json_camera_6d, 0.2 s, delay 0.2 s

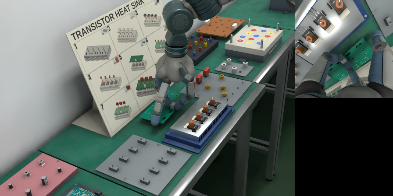R 75 14 1173, -1 84 55, -86 -28 42, 8, tips 0 -13 157, 108 0 150, 0 14 157, -107 0 151. Camera 659, -6 -85 -51
{"arm": {"position": [0.075, 0.014, 1.173], "rotation": [-0.503, 0.472, -0.724, -0.864, -0.280, 0.418], "gripper": 0.008, "thumb": [0.000, -0.013, 0.157], "index": [0.108, 0.000, 0.150], "middle": [0.000, 0.014, 0.157], "ring": [-0.107, 0.000, 0.151]}}

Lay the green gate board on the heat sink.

{"arm": {"position": [0.099, -0.012, 1.129], "rotation": [-0.517, 0.470, -0.716, -0.856, -0.282, 0.433], "gripper": 0.000, "thumb": [0.000, -0.008, 0.154], "index": [0.098, 0.000, 0.155], "middle": [0.000, 0.006, 0.154], "ring": [-0.099, 0.000, 0.155]}}
